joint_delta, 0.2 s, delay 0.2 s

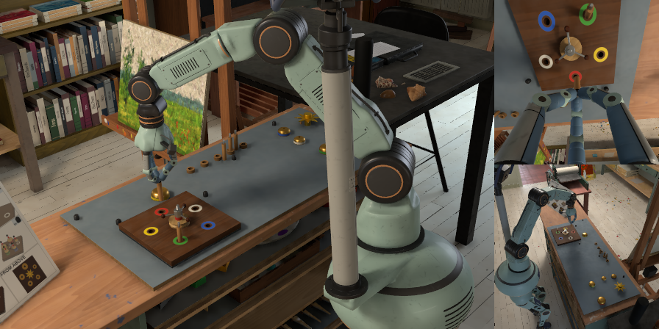R joints -31 29 85 -4 61 -20, 476 279 1052, 1 -1 -100, 60 80 0, 2, tips 0 -8 146, 10 5 146, -6 4 146. Torso joints 302. Base. Camera -737 1057 1877, 65 -58 -49, -68 -73 -3

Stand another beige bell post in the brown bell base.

R429522499496484573498t500504498i495497497m505498498
